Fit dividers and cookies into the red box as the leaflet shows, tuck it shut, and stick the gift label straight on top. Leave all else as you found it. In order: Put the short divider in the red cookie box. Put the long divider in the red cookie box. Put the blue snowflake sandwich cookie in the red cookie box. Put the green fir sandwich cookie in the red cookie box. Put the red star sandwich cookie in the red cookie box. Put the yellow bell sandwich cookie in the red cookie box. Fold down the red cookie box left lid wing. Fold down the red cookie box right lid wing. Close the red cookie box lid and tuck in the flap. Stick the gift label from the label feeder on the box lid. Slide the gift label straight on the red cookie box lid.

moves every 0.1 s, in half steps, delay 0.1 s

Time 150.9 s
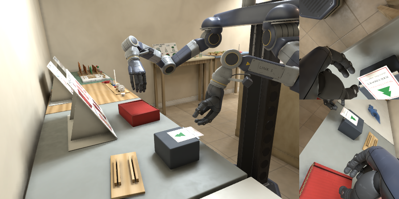C517 R485557484500600500527500404026t515526624i521567626m504567626r488568622l472570609e523540556 L539572417416548476459414470026t515473624i523432625m506431625r490460566l479461559e636546398

L536520479477522507500
L532516482480520505500
L524512487484516502500
L515508492490510501500
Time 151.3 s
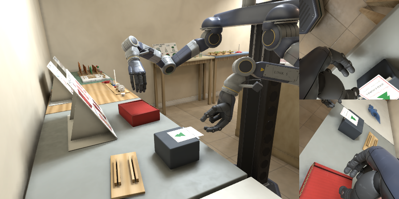C517 R485557484500600500527500404026t515526624i521567626m504567626r488568622l472570609e523540556 L545576414411541482460409490029t515475624i523431625m506431625r490460566l479461559e649546400

L508504499
L504500501498500500500
hold
hold
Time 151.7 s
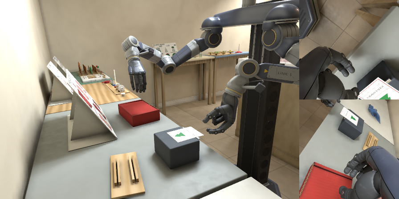C517 R485557484500600500527500404026t515526624i521567626m504567626r488568622l472570609e523540556 L546577413410541483460409493029t515475624i523431625m506431625r490460566l479461559e651545400

L492500499
L483502494
L472502490
L464502485
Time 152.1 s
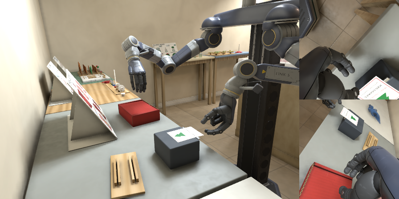C517 R485557484500600500527500404026t515526624i521567626m504567626r488568622l472570609e523540556 L543577412410541483460409492029t515475624i523431625m506431625r490460566l479461559e649545400

L462504485
L464504487
L475502491
L487500494
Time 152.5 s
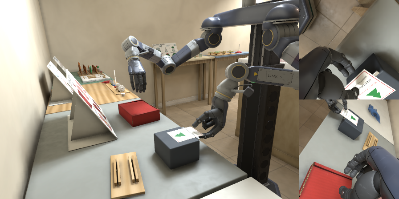C517 R485557484500600500527500404026t515526624i521567626m504567626r488568622l472570609e523540556 L535578409410541483460409492029t515475624i523431625m506431625r490460566l479461559e641545398

L496500499
hold
hold
L498498500t500495500i500503500m500504500
L496498501i500504500m500505500
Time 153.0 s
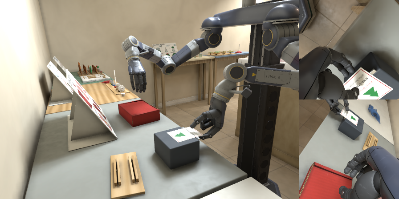C517 R485557484500600500527500404026t515526624i521567626m504567626r488568622l472570609e523540556 L534578408410541483460409492029t515475624i523431625m506431625r490460566l479461559e639544397

L498500500t500495500m500505500
Lt500495500i500504500m500505500
Li500504500m500505500
Lt500496500i500504500m500505500
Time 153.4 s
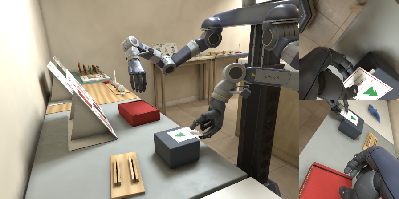C517 R485557484500600500527500404026t515526624i521567626m504567626r488568622l472570609e523540556 L533579408410541483460409492018t515469624i523436625m506436625r490460566l479461559e639544397

Lt500496500i500504500m500505500
Lt500496500i500504500m500505500
Lt500495500i500504500m500505500
Lt500495500i500504500m500506500
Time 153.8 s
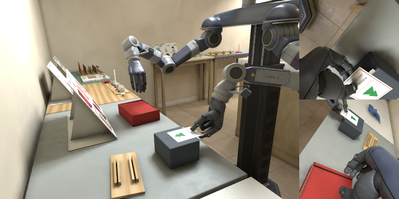C517 R485557484500600500527500404026t515526624i521567626m504567626r488568622l472570609e523540556 L533579408410541483460409492006t515464624i523441625m506443626r490460566l479461559e639544397

Lt500495500i500504500m500505500
Lt500500499i500504500
Lt500501499i500505500m500503499
Lt500496499i500500499
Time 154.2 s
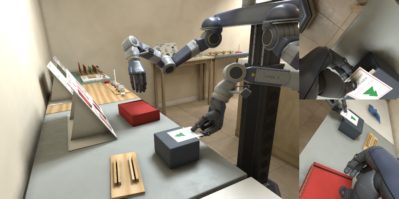C517 R485557484500600500527500404026t515526624i521567626m504567626r488568622l472570609e523540556 L533579408410541483460409492000t515462625i524445625m506447626r490460566l479461559e639544397

Lt501490498i500501499m500503498r500500499l500500499
Lt501485496i499502498m500504498r500500497l500500497
R501500504 L500496502t501485495m499506497l501500497
R493502511 L500492502t501487496i499504499r500500497
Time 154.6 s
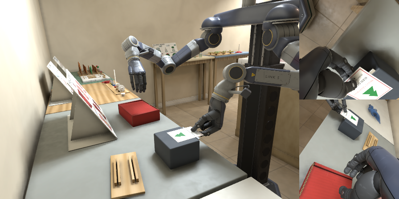C517 R485557484500600500527500404026t515526624i521567626m504567626r488568622l472570609e523540556 L533578408410541483460409492000t515460625i524447625m507448626r490460565l479461558e639544397

R481506521 L500486500m499507497r500500497l501499498
R463512537 L500472500l500500498
R447520553 L500460500t501489496i499504498r500500497l500500498
R436524563 L502448502r500500497l500500498
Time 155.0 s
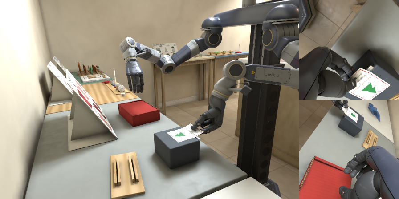C517 R480558488500600500527500404026t515526624i521567626m504567626r488568622l472570609e522539557 L533575408410541483460409492000t515459625i523447625m506448626r490460561l479460555e638543396

R434524563500498502500 L505440505
R435522561 L504436512r500499497l500499498
R441520556 L500438518
R457514542 L487454536502498500500
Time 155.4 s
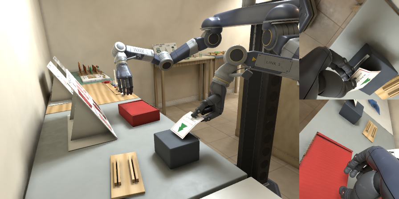C517 R463564503500600500528499404026t515526624i521567626m504567626r488568622l472570609e519530559 L533561409410541483460409492000t515459624i523447624m506449626r490460558l479460552e633536392

R475508527 L473474556r499499499l500499499
R490504513 L459490574502496500500
L451500585502496500500
R502498502 L449504587502496498500m500505497r500498499
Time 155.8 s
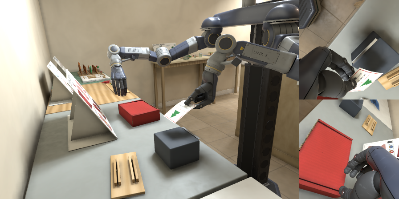C517 R458566508500600500528499404026t515526624i521567626m504567626r488568622l472570609e518527558 L527556420411542482459409490000t515459624i523447624m506449626r490459557l478459551e621533391

L449506589502496498500
L449506589504496497500
L449506589504496499500
L451504587504496499500
